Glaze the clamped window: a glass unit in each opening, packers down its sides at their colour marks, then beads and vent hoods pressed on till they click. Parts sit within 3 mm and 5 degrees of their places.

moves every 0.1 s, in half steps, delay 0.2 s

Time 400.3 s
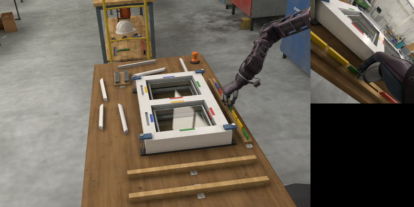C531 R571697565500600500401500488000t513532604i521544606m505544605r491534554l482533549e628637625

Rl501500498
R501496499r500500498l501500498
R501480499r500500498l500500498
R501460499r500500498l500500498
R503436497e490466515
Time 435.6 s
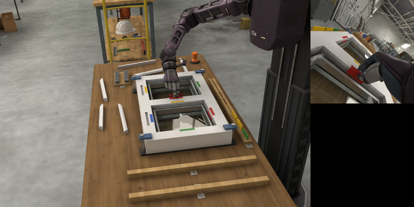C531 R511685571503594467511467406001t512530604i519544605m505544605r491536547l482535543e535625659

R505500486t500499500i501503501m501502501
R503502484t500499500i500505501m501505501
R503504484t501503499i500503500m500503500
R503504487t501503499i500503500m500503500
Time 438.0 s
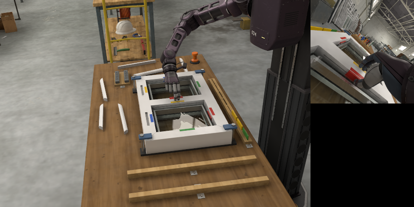C531 R511686568503593464511464407033t513516604i520562605m505562606r492534555l482533550e536627657

R501488508506500500500
R502468504517500502500t500497500
R508452494531494504500t499507500i500495500m500494500
R519446482547488504500t499508499
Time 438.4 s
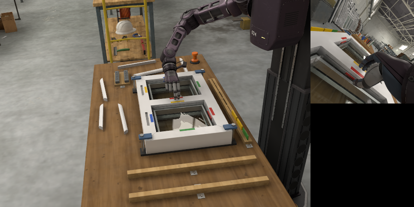C531 R511684570503595468511468406035t514514605i520562605m505562606r492534555l482533550e535624658

R538456467550474507500i500495500
R565470451536456508500t500504499i500499500m500498499e456450426
R587486441519440506500t500507498i500497499m500497498r500500498l500500498e467482423
R598494437507432501500t500501500i500499500m500498500r500501500l501500500e474500418
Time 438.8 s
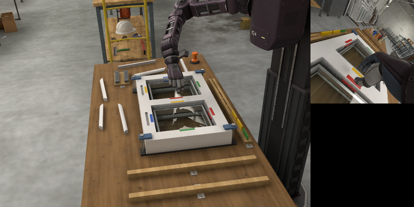C531 R518675565501600497528497404021t513522604i520557605m505556605r492534555l482533550e525610648

R598498437503430500500t500503499i500497499m500497499r500500499l501500499
R600500436500430500500t500503500r500500498l500500498
R599500433499432499500t500499500i500501500m501500500r500500501l500499500
R599500433499432499500t500503499i500499500m500499500r500501500l500500499
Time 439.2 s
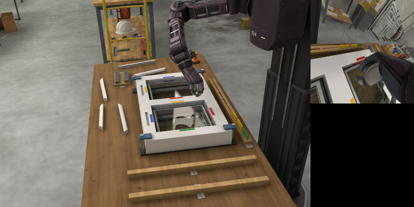C531 R537675553500600500569501428014t513526603i520554604m505553604r492534554l482533549e521611631

R600498436500430500500t500497501i500501501m500503501r500500502l500500502e506514382
R597498436500432500500t500497501e514510379
R600502436500432500500m500502501e526512374
R600508436500432500500e540518370
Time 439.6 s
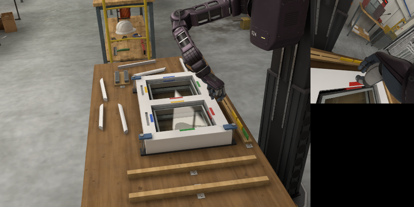C531 R558675539500600500596500473018t513525604i520555605m505555605r492534555l482533550e522614608

R589528442500438500500e551526382
R568560456500454500500e557554412
R541576475500472500500e552572453
R518570492e539572486
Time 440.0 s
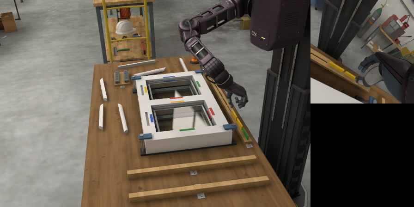C531 R574683529500600501599500511019t513524604i520555605m505555605r492534555l482533550e531620585

R504548498e523548501
R501524501e510524504
hold
hold
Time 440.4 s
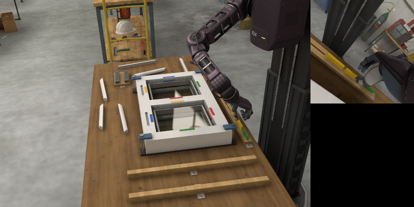C531 R575691528500600500599500514019t513524604i520555605m505555605r492534555l482533550e537630583

hold
R500514500
R503530500
R503534500500498500500
R503524500
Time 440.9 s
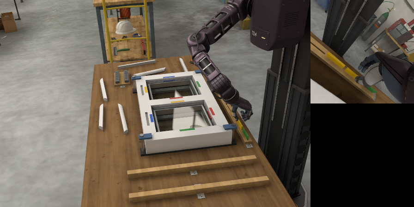C531 R575693528500600500599500513019t513524604i520555605m505555605r492534555l482533550e538632583

R500514500
hold
hold
hold
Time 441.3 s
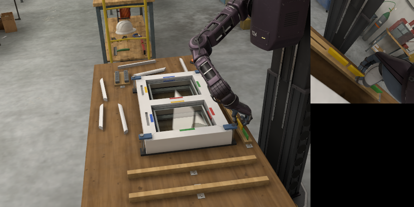C531 R575697528500600500599500514019t513524604i520555605m505555605r492534555l482533550e539634583

Rt500505500i500495500m500495500
hold
Ri500495500m500495500
Rt500504500i500495500m500495500
Rt500504500i500495500m500495500
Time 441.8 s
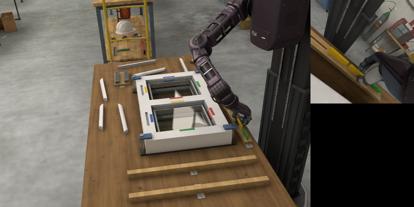C531 R575697528500600500599500514009t513529604i520550605m505550605r492534555l482533550e539634583

Rt500504500i500494500m500495500
Rt500501500m500499500
Rt500506498i499497498m500497498r500500499l500500499
Rt501513495i498494497m500494496r500500497l500500498
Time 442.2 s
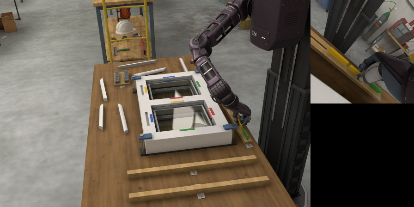C531 R575697528500600500599500514004t513530605i521546606m505546606r492534555l482533550e539634583

Rt502518492i498492496m499492495l501500498
Rt502517493l501501498
Ri498491496m499491496r500500498l501501498
Rr500500498
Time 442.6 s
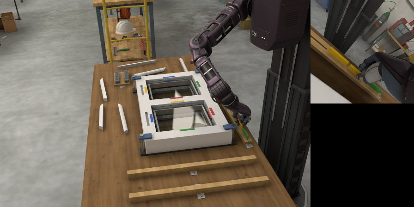C531 R575697528500600500599500514001t513532604i520546605m505546605r492534552l482534547e539634583

Rr500500498l500500498
hold
R501496499r500500498l500500498
R501480499
R501458501
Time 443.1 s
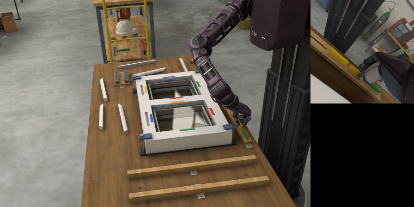C531 R575697528500600500599500514001t513532604i520546605m505546605r492534550l482534545e539634583

R501432501r500501498l500501498
R499412501500502500500e469448505
R482398505500514500500e457434521
R461398514500528500500e450432544
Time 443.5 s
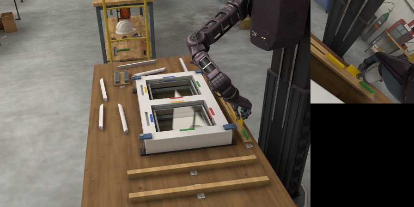C531 R575685528500600500599500514001t513532604i520546605m505546605r492535548l482535543e535628584

R435426525500548500500r499501499e449452575
R416464535501562499500e455474596
R405492538501570499500e464490607
R402498538500570500500e474492605
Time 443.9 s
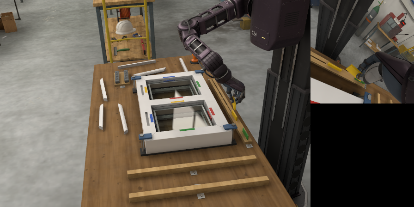C531 R564670533500600500599500484001t513532604i520546605m505545605r491535547l482535543e525617597

R403500537500570500500e482490602
R405500538500570500500e489488597
R403502537500572500500e494488588
R403500537500572500500
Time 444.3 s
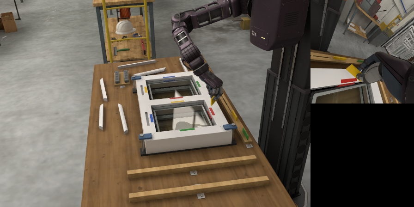C531 R544670540500600500580500440001t513532604i520546605m505545605r491535547l482535543e521616617

R403500537501572501500
R406502537501570501500
R409518534501566501500
R417534530499560501500
